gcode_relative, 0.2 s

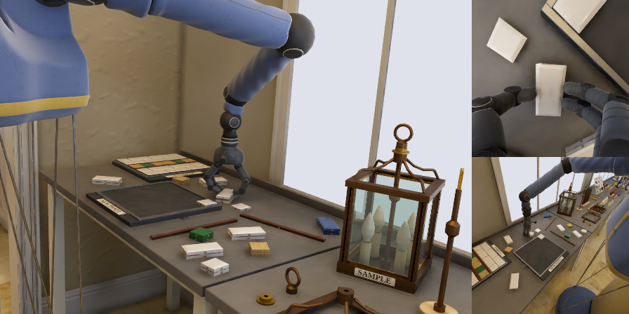R 746 -227 23, 1 0 -100, -29 96 0, 42, tips 0 -35 159, 15 30 160, -15 30 160. Base. Camera -726 -1179 553, 83 52 -22, 54 -84 6

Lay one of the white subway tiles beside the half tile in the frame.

G91 G1 X-0.6 Y0.3 Z7.0 A-0.2 B0.1 C0.7 S26.9
M100 (thumb) 0.0 1.0 -0.1
M100 (index) 0.0 -1.0 0.0
M100 (middle) 0.0 -1.0 0.0
